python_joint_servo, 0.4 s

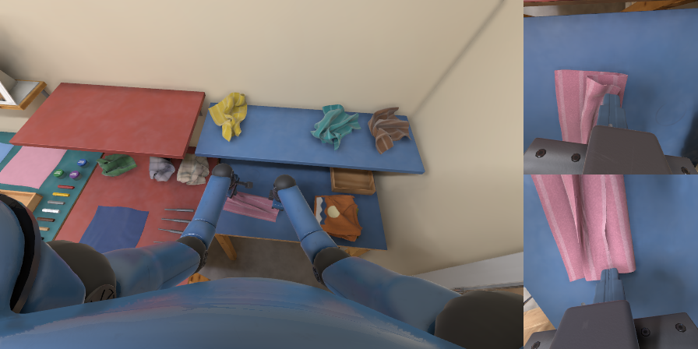R joints -25 16 62 1 -72 -58, 495 -19 842, 8 6 -99, 99 -13 7, 0. L joints -3 12 68 2 -71 79, 532 184 847, 16 -4 -99, 96 -23 16, 0. Torso joints 842. Base. Camera 97 7 1753, 51 6 -86, 11 -99 0
right.servo_j([-0.432, 0.274, 1.085, 0.022, -1.259, -1.014])
right.gripper.move(0.000)
left.servo_j([-0.056, 0.210, 1.187, 0.029, -1.236, 1.384])
left.gripper.move(0.000)
torso.move(0.842)
base.move(0.000, 0.000, 0.000)

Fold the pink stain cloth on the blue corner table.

right.servo_j([-0.461, 0.229, 1.206, 0.005, -1.336, -0.846])
right.gripper.move(0.005)
left.servo_j([-0.033, 0.097, 1.372, 0.071, -1.229, 1.280])
